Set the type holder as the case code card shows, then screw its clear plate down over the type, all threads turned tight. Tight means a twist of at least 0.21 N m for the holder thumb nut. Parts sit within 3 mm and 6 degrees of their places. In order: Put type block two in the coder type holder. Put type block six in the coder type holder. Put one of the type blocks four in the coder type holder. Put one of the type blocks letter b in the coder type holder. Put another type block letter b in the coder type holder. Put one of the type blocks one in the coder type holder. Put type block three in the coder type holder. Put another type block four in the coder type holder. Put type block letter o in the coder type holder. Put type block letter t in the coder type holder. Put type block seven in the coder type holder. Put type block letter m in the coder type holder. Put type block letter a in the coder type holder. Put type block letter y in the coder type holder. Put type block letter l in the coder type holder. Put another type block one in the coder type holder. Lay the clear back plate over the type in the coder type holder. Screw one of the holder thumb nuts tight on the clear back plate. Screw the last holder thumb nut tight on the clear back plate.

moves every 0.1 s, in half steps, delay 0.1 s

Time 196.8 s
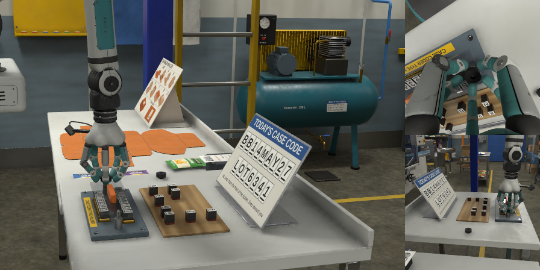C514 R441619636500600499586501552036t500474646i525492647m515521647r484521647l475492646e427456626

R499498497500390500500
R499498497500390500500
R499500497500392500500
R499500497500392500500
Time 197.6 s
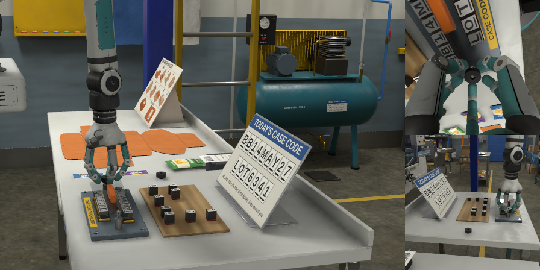C514 R441619636501600499443501582037t500473646i525492647m515521647r484521647l475492646e427456627

R499498497500396500500
R499498497499402502500
R499498497499438502500
R499498497502476501500
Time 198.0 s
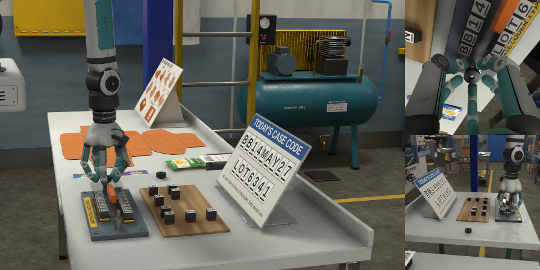C514 R441619636501600499402501521037t500473646i525492647m515521647r484521647l475492646e427456627

hold
hold
hold
hold
hold
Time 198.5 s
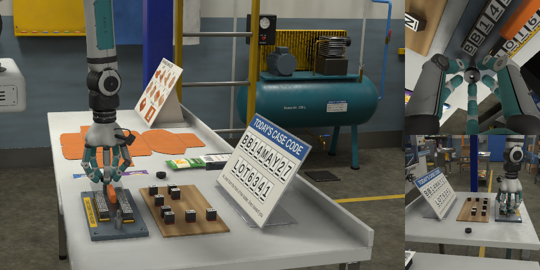C514 R441619636500600500401500511037t500473646i525492647m515521647r484521647l475492646e427456626

hold
R499500497
hold
hold
hold
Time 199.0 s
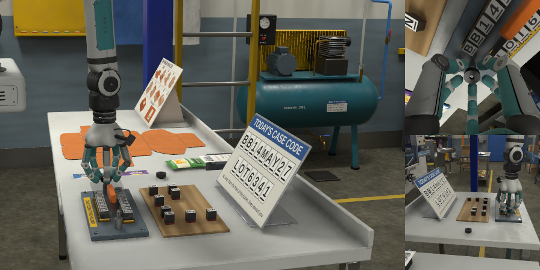C514 R441620636500600500401500511037t500473646i525492647m515521647r484521647l475492646e427456627

R499500497500502500500t500502500i497501500m498498500r502498500l503501500
R499500497500504500500t500504500i495502500m497496500r503496500l505501500
R499498497500504500500r503496500
R499498497500508500500t500504501i495502500m497496500r503496500l505501500
R499498497500526500500t500504501i497501500l501500500
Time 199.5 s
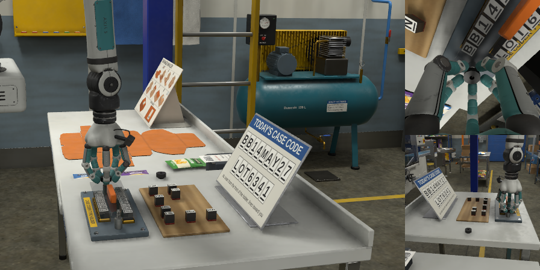C514 R441620636500600500401500513030t500477646i521493647m513518647r487518647l478493647e427456627

R499498497500550500500t500500499i498501499m499498499r502498499l503501499
R499498497500574500500t500504496i492502495m495493495r505493495l509503495
R499500497500594500500t500508495i488504493m492490493r507489493l514505493
R501498498500604500500t500510495i486505492m490488492r508487491l516505491
